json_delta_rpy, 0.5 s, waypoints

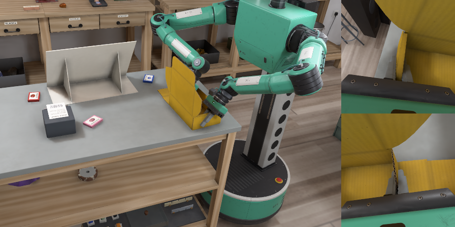R 536 -102 881, 62 -4 -78, -6 -100 0, 2. L 558 125 887, 62 -9 -78, -14 -99 0, 10. Base. Camera 1503 1096 1823, -51 -65 -56, -81 58 7

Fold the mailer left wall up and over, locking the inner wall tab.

{"right": {"position": {"x": -0.5, "y": 1.1, "z": -2.8}, "rotation": {"roll": -0.4, "pitch": -0.6, "yaw": 0.1}, "grip": 0.00}, "left": {"position": {"x": 0.3, "y": 0.7, "z": -15.0}, "rotation": {"roll": -0.4, "pitch": -1.5, "yaw": 0.1}, "grip": 0.08}, "base": {"forward": -0.2, "left": 0.0, "turn_left": 0.0}}
